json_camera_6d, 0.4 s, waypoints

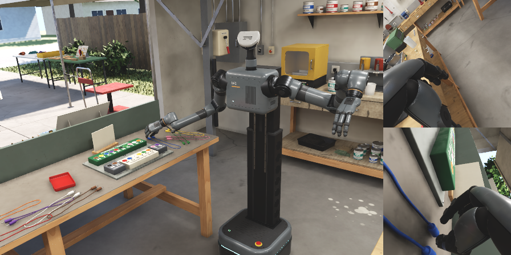R -308 59 2451, -48 56 68, -80 5 -60, 9, tips 17 28 124, 25 64 125, 6 44 74, -13 40 67. L 644 3 1451, 6 94 33, 67 -28 69, 96, tips 17 13 122, 29 -106 123, 6 -107 125, -18 -107 121. Base. Camera 879, -6 -94 -33
{"right": {"position": [-0.308, 0.059, 2.451], "rotation": [0.368, 0.829, -0.422, -0.796, 0.047, -0.604], "gripper": 0.009, "thumb": [0.017, 0.028, 0.124], "index": [0.025, 0.064, 0.125], "middle": [0.006, 0.044, 0.074], "ring": [-0.013, 0.040, 0.067]}, "left": {"position": [0.644, 0.003, 1.451], "rotation": [-0.742, -0.181, 0.645, 0.668, -0.282, 0.689], "gripper": 0.096, "thumb": [0.017, 0.013, 0.122], "index": [0.029, -0.106, 0.123], "middle": [0.006, -0.107, 0.125], "ring": [-0.018, -0.107, 0.121]}, "base": [0.000, 0.000, 0.000]}

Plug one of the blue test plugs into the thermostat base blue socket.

{"right": {"position": [-0.307, 0.076, 2.456], "rotation": [0.369, 0.828, -0.422, -0.796, 0.046, -0.604], "gripper": 0.009, "thumb": [0.017, 0.028, 0.124], "index": [0.026, 0.064, 0.124], "middle": [0.006, 0.044, 0.074], "ring": [-0.013, 0.040, 0.067]}, "left": {"position": [0.644, 0.003, 1.451], "rotation": [-0.742, -0.181, 0.645, 0.668, -0.282, 0.689], "gripper": 0.096, "thumb": [0.017, 0.013, 0.122], "index": [0.029, -0.106, 0.124], "middle": [0.006, -0.107, 0.125], "ring": [-0.018, -0.107, 0.121]}, "base": [0.000, 0.000, 0.000]}
